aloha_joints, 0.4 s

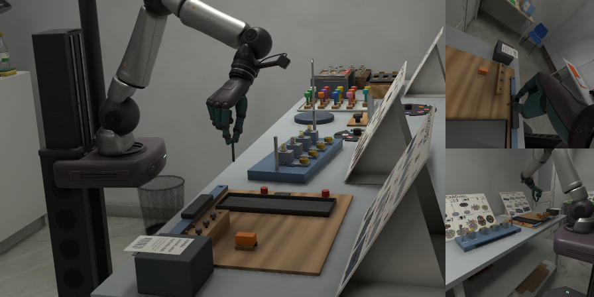R joints 0 26 -33 87 -28 73 100, 435 -305 198, -2 -6 -100, -51 -86 6, 2, tips 16 35 124, 16 58 126, 7 45 63, -10 42 56, -22 42 51. Torso joints 578. Base. Camera 717 -1793 568, -19 95 -25, 98 18 -6
[-0.002, 0.446, -0.571, 1.522, -0.497, 1.275, 1.742, 0.02, 0.016, 0.035, 0.124, 0.016, 0.058, 0.126, 0.007, 0.045, 0.063, -0.010, 0.042, 0.056, -0.022, 0.042, 0.051, 0.578, 0.000, 0.000, 0.000]

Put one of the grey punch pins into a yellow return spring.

[-0.273, 0.347, -0.477, 1.625, -0.554, 1.361, 1.888, 0.00, 0.018, 0.049, 0.119, 0.018, 0.044, 0.120, 0.007, 0.045, 0.063, -0.010, 0.042, 0.057, -0.021, 0.042, 0.051, 0.578, 0.000, 0.000, 0.000]
